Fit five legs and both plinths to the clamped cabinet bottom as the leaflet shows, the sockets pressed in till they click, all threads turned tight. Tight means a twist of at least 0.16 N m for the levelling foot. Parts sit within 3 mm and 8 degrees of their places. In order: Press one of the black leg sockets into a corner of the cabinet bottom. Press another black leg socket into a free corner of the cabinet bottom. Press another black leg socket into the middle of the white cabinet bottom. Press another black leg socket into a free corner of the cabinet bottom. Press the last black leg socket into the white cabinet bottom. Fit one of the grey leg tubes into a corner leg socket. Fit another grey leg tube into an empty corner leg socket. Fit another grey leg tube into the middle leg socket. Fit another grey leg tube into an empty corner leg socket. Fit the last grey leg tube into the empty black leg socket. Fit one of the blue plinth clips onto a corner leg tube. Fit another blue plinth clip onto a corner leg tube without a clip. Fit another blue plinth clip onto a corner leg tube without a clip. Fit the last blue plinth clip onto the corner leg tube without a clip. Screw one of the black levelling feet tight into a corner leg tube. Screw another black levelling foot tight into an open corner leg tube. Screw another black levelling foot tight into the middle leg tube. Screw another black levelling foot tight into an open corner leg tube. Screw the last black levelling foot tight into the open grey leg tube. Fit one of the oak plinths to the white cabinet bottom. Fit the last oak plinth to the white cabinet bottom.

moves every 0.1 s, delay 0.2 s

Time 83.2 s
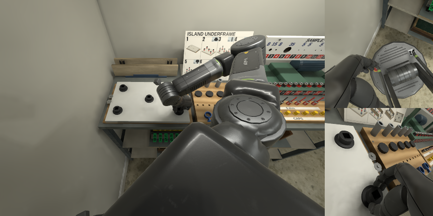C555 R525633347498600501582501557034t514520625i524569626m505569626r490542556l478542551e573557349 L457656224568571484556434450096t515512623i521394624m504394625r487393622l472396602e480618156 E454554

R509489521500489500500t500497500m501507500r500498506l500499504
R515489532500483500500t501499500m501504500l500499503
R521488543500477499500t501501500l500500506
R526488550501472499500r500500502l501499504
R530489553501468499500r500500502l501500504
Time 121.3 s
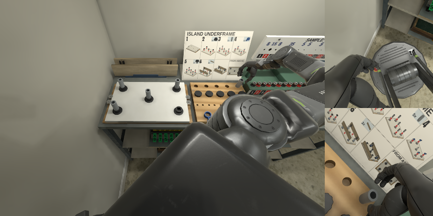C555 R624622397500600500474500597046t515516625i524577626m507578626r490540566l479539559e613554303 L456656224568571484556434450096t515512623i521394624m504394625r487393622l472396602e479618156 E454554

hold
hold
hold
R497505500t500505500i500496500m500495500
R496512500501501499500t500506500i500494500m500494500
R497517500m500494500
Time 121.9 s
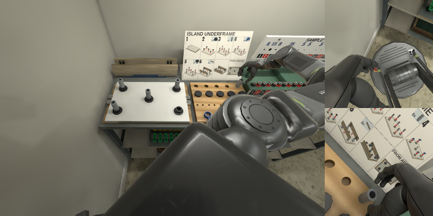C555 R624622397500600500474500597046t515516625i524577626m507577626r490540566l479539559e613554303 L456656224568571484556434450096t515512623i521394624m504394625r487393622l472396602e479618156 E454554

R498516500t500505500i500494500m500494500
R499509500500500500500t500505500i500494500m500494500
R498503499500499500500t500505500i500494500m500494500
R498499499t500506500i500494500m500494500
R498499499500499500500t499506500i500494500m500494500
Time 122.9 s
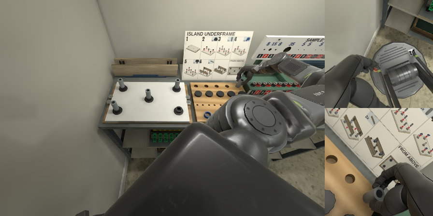C555 R624629397500600500474500596022t515526625i524563626m506563626r490540566l479539559e612557303 L456656224569571484556434450096t515512623i521394624m504394625r487393622l472396602e480618156 E454554

R497478499500499500500t501511498i499495499r500500497
R491481496500496500500r500500497l501500498
R482487492500492500500l500500498
R467491486499487500500r500500497l500500498
R455493480500481500500r500500497l500500498
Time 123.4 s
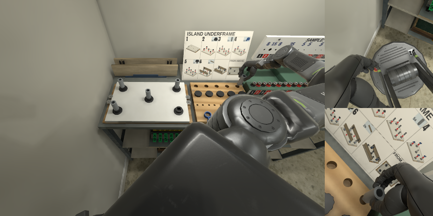C555 R622621396500600501471499596020t516528625i524564625m506564625r490540561l479539556e613554301 L456656224569571484556434450096t515512623i521394624m504394625r487393622l472396602e479618156 E454554

R444494475500476500500
R438494472500474500500t500511497r500501498l500501498
R434495471500473500500
R434496471499472500500
R434496471499471500500r500501499l500501499
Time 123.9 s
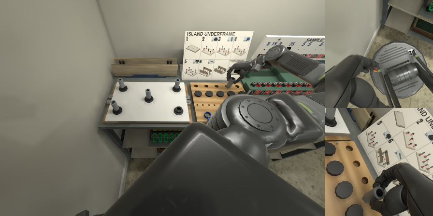C555 R599618385501600501440500580020t515528625i524564625m506564625r490540558l479540553e615552293 L456656224568571484556434450096t515512623i521394624m504394625r487393622l472396602e479618156 E454554

R434497471499471501500
R433497470500472501500
R433497470500472501500r499501499l500501499
R433497471500472500500
R434498471499472500500
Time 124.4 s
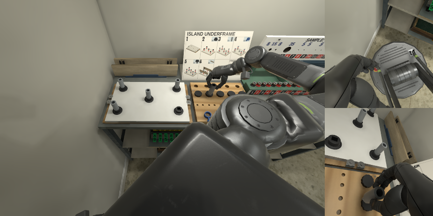C555 R567617371501600501410500543020t515528624i524564625m506564625r490541557l478541552e616552292 L456656224568571484556434450096t515512623i521394624m504394625r487393622l472396602e480618156 E454554

R433498471499471500500
R435498471499472501500
R438498473500474501500
R445499475500477501500
R457499480500482500500
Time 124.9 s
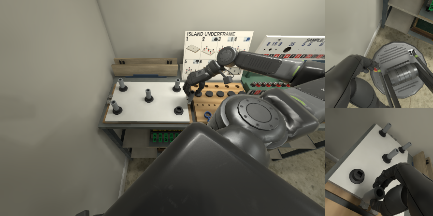C555 R536616356500600500400500497020t515528624i524564625m506564625r490542556l478542551e612551305 L456656224568571484556434450096t515512623i521394624m504394625r487393622l472396602e480618156 E454554

R470499487500488500500
R484498493500493500500
hold
R498499499
hold
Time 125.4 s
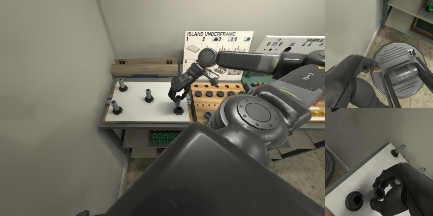C555 R521616349500600501404500474020t515528624i524564625m506564625r490542556l478542551e606550318 L457656224569571484556434450096t515512623i521394624m504394625r487393622l472396602e480618156 E454554

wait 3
R499500501
hold
hold
R498499500
hold
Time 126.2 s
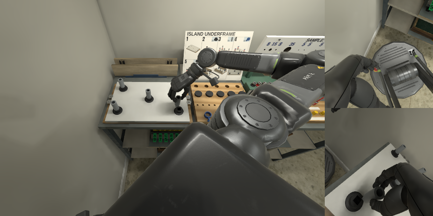C555 R521616349500600501404500474020t515528624i524564625m506564625r490542556l478542551e606550318 L457656224568571484556434450096t515512623i521394624m504394625r487393622l472396602e480618156 E454554

hold
R504502496498500500500e505504493
R509505492496500501500
R510508493
R505510496498499500500
R501510498
R498509499
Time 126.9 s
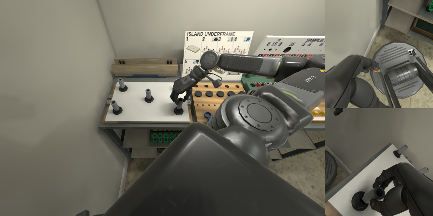C555 R524618347499600497404498474020t515528624i524564625m506564625r490542556l478542551e607552316 L457656224568571484556434450096t515512623i521394624m504394625r487393622l472396602e480618156 E454554

R498509500
R499510500
R499507500
hold
hold
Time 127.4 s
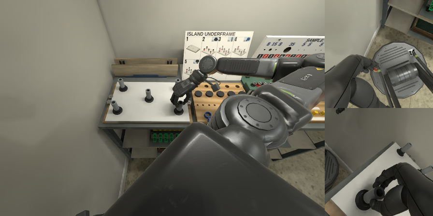C555 R524624346499600496404498473020t515528624i524564625m506564625r490542556l478542551e607551317 L457656224569571484556434450096t515512623i521394624m504394625r487393622l472396602e480618156 E454554

Rt500508498m500497499r500501500
R499499500t500503500i500498500m500499500
Rt500499500i500501500m500501500r500499500
R499497500t500499500i500502500m500501500r500499500
R499488500t500498500i500502500m500502500
R499478501t500498500i500503500m500502500
R501474502500503500500t500495500i500506500m500506500r500500501l500499501
R506477504500508499500t500490500i500511500m500511500r500499504
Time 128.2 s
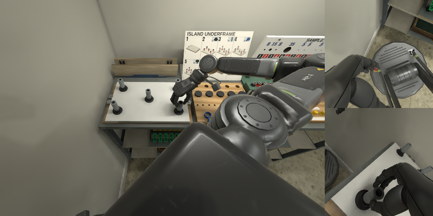C555 R524621346499600497404498473025t515526625i524566626m506566626r490541556l478542551e607551317 L457656224568571484556434450096t515512623i521394624m504394625r487393622l472396602e480618156 E454554

R516483509500518499500t500486500i500514500m500515500l501498505
R526489513500529499500t500490500r500499507l501499503e517499461
R533496513500540499500l501499506e519496450
R534501511501547498500r500500504e516489449
R532505508501549498500r500500502l500499504e511482454
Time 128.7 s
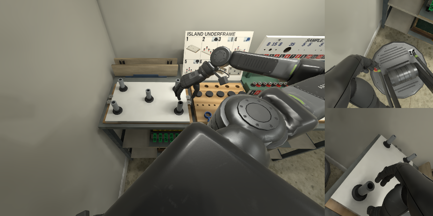C555 R532613350499600497400499501054t515512625i524581626m506582626r490540562l478540555e612550307 L457656224569571484556434450096t515512623i521394624m504394625r487393622l472396602e480618156 E454554

R528506505500548499500r500500502l500500502e507481461
R525507503500547499500l500500501e505494465
R523507501500546499500e503509469
R522507500501547499500e503525469
R523508499500550499500e501534475
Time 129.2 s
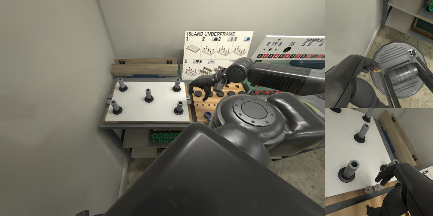C555 R547615354500600498431501572055t515512625i524582626m506583626r490540566l478539559e617544287 L456656224569571484556434450096t515512623i521394624m504394625r487393622l472396602e480618156 E454554

R522508498501552499500e500532485
R522508497500552498500e499519502
R521509495500552498500e499507517
R520509495500553498500e498504528 Le501500499
R519508493500553498500e496512532
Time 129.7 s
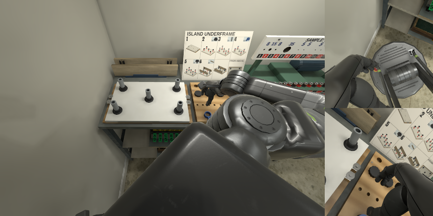C554 R558620353499600499508502600055t515512625i524582626m506583626r490540566l478539559e617557279 L456656224568571484556434450096t515512623i521394624m504394625r487393622l472396602e480618156 E454554

R519509492500553498500e494510537
R518510490500553499500e492498542
R517510490499552499500e491483546
R516510489499552499500e489478545
R516509488499552498500e488478538 Le500498498
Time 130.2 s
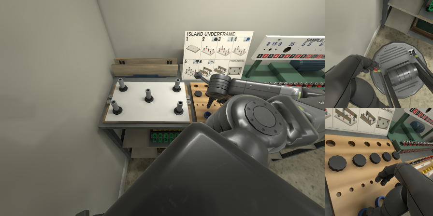C555 R568625349498600501582501558055t515512625i524582626m506583626r490540566l478539559e615560294 L456656224568571484556434450096t515512623i521394624m504394625r487393622l472396602e480618156 E454554

R514510487499550498500e490484528
R512509487499547499500e495499514
R509508489499539500500e498508502
R507506492499528500500e502521491
R504505495499517500500e503528486
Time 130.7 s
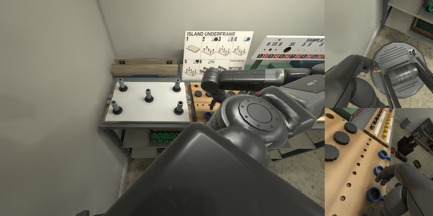C555 R576630343500600501598500479055t515512625i524582626m506583626r490540566l478539559e610553310 L457656224569571484556434450096t515512623i521394624m504394625r487393622l472396602e480618156 E454554

R500503497500508500500
hold
R498499500
hold
Rt500502500i500498500m500497500
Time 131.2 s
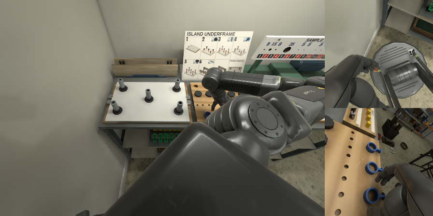C555 R577632341500600500591500459055t515512625i524582626m506583626r490540566l478539559e611561307 L456656224569571484556434450096t515512623i521394624m504394625r487393622l472396602e479618156 E454554

R499503500t500504500i500495500m500495500
R499508500499501500500t500505500m500495500e499505500
R499512500t500504500i500495500m500494500e499509499
R499512500t500504500i500494500m500494500e499510498
R499508500t500504500i500494500m500494500
Rt500504500i500494500m500494500
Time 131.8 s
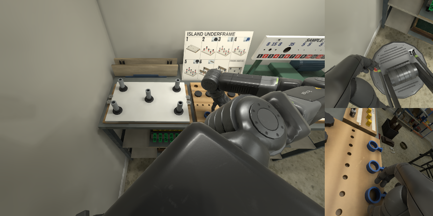C555 R577635341500600499591500458046t515516625i524577626m506577626r490540566l478539559e610563307 L456656224568571484556434450096t515512623i521394624m504394625r487393622l472396602e480618156 E454554

R498499500500499500500t500505500i500494500m500494500
Rt500505500i500494500m500494500
Rt500505500i500493500m500494500e501495500
R499499500500499500500t500505499i499497499m500498499
R499494500t501513497i499495498m500496498r500500498l501500498
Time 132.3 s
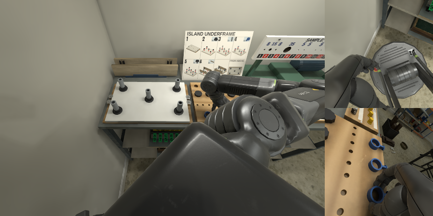C555 R577637341500600499591500459032t515521625i524568626m506568626r490540566l478539559e610564307 L457656224568571484556434450096t515512623i521394624m504394625r487393622l472396602e480618156 E454554

R499488500t502520495i498493497m500493496r500500497e503492497
R495478502500497500500t502521494i499491497m500491496l501500497e501486502
R488471504500493499500i499489497m500490496r500500497e500481508
R473467510500484499500t501519495i499488497r500500497l501500498e493476523
R459467516500475500500l500500498e485476535
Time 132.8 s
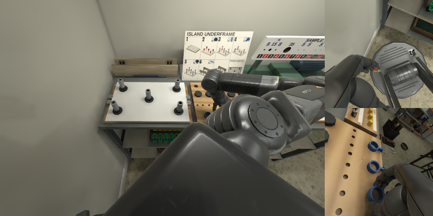C555 R577633341500600499592500461029t515523624i524568625m506567625r490540564l479539557e610560308 L456656224568571484556434450096t515512623i521394624m504394625r487393622l472396602e479618156 E454554

R446471521500467500500r500500497l500500498
R439476523500462500500
R435481524500459500500t502520495i498489497r500501497l500501498
R436485525500459500500
R435487525500459500500
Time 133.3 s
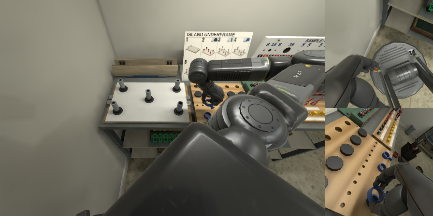C554 R557619349500600500600500503029t515523624i525567625m507567625r490540560l479539554e601552325 L456657224569571484556434450096t515512623i521394624m504394625r487393622l472396602e480618156 E454554

R434489525500458500500r500501498l500501498
R434491525500458501500
R433493526501458501500
R434494526501458501500r499501499l500501499
R433494526501457501500
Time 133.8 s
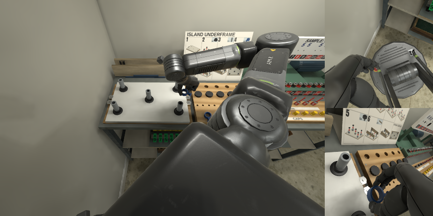C555 R526614360501600499574500567029t515523624i524567625m507567625r490541557l478541551e583550343 L457657224568571484556434450096t515512623i521394624m504394625r487393622l472396602e480618156 E454554

R434496526500458500500
R434497526500458500500e475494513
R434498526500458501500
R433498527501457501500
R434499526500458501500
